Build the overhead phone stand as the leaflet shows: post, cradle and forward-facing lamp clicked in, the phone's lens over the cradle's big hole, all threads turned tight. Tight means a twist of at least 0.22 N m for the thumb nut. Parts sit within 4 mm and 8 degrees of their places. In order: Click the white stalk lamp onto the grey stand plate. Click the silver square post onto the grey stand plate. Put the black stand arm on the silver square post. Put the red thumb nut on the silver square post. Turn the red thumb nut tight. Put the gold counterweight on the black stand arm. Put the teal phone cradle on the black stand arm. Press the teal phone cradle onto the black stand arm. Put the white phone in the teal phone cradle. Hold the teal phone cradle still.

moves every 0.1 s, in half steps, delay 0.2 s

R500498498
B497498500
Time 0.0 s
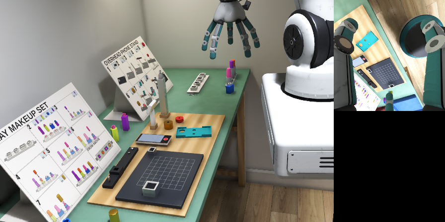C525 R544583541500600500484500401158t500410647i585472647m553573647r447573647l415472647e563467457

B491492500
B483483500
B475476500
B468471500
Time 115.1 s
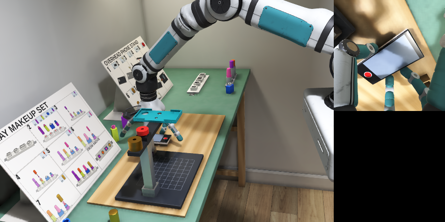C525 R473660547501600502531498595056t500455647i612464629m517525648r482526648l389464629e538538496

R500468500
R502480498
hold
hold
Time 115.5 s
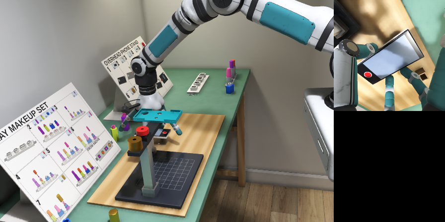C525 R473654547501600502531497595056t500455647i612464629m517525648r482526648l389464629e540534496

hold
R502476500
R502450498
R502420496
R502398490
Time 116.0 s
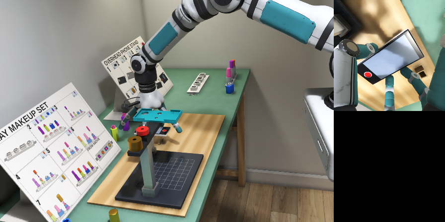C525 R473650547501600502531498595056t500455647i612464629m517525648r482526648l389464629e540533495

R505382472
R511378452
R516384429
R519394413
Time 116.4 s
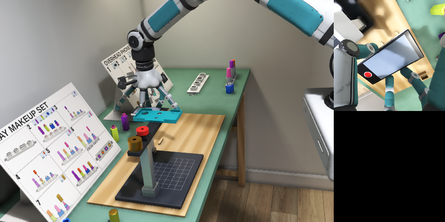C525 R473628543501600502531497595056t500455647i612464629m517525648r482526648l389464629e545520490

R521404403
R521412399
R523428391498502498500
R524452385
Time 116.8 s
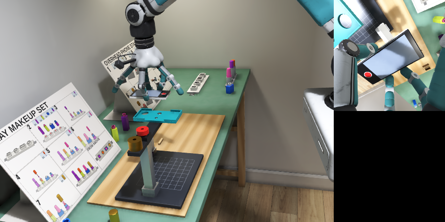C525 R477606524501600503531497595056t500455647i612464629m517525648r482526648l389464629e556503477

R523498397
R519540417
R511554452
R505544482
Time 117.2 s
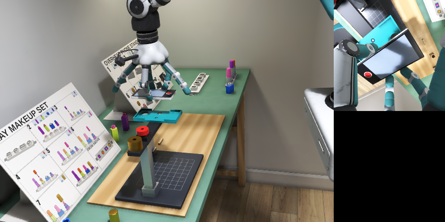C525 R482600501501600503532497595056t500455647i612464629m517525648r482526648l389464629e565493464

R504524496
hold
R502496500500500500500
hold
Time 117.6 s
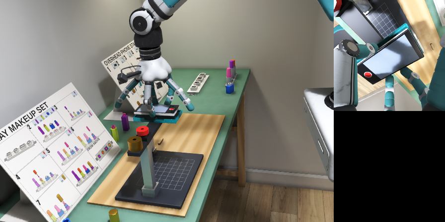C525 R483609496502600502532497595056t500455647i612464629m517525648r482526648l389464629e564494463

R502498502
R504502504
R504504504
R502506502
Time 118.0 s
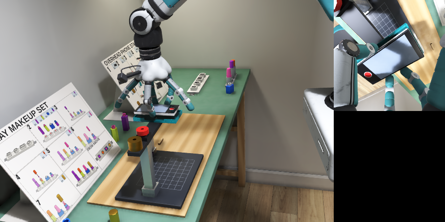C525 R483609496502600502532497595056t500455647i612464629m517525648r482526648l389464629e563494463

R502508500
R502508500
R504508500
R504506500
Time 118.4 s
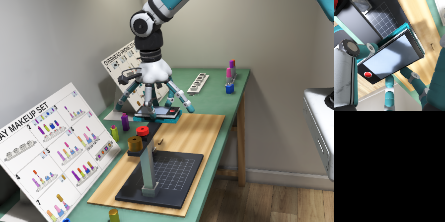C525 R483611497502600502532497595056t500455647i612464629m517525648r482526648l389464629e563494464

R502504500
hold
Rt500500499m498495499
Rt500501499
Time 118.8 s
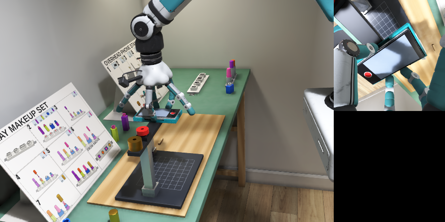C525 R483612497502600502532497595056t500455647i612464629m517525648r482526648l389464629e562495464

Rt500502498
Rt500503499m499497499r501498499
R502500500500502500500t500501500m500499500r500499500
Rt500500501m501501500r499501500
hold
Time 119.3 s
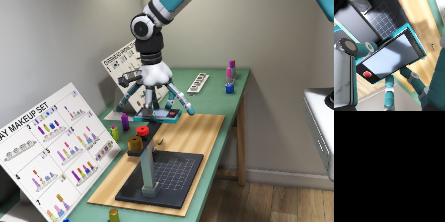C525 R483612497502600502532497595056t500453646i612464629m517524648r482525648l389464629e562495464

Rt500499500m501502500r499501500
Rm502502500r499502500
R502496502t500496500i499500501m503504500r497503500l501500501
R502480502t500492500i491503507m507508500r494507499l509503507
